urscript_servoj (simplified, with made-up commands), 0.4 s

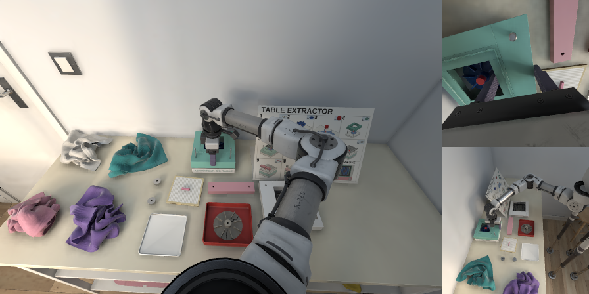R joints 39 89 -100 90 -90 81 -40, 791 53 72, -1 0 -100, -100 -2 1, 72. Torso joints 665. Base. Head 2 46. Camera 251 3 678, 70 3 -72, 4 -100 0
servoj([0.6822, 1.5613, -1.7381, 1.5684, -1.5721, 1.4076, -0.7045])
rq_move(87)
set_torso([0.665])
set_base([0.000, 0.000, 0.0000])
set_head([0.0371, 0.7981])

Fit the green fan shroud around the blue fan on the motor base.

servoj([0.6797, 1.5555, -1.7444, 1.5645, -1.5773, 1.4024, -0.7031])
rq_move(54)
set_head([0.0362, 0.7970])
